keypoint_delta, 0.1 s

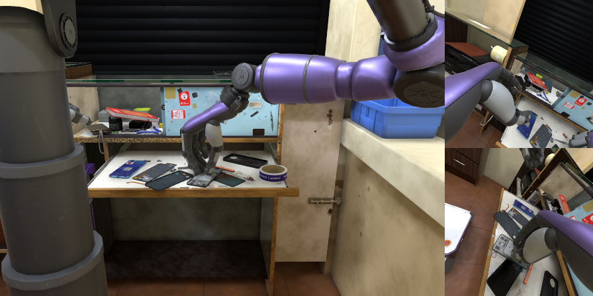R -63 400 1015, 2 100 1, -93 1 36, 11, tips 26 64 217, 36 101 219, 7 101 219, -22 103 213, -48 106 191. L -452 213 985, 64 51 58, 65 5 -76, 86, tips 26 -26 218, 37 -138 219, 7 -138 219, -22 -139 213, -48 -143 191. Camera 434, 0 31 95, 100 0 0

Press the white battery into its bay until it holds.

R503501500504500498495500501t500497501i500500500m500500500r500501500l500500500 L500500500503500497497500504t500500500i500500500m500500500r500500500l500501500
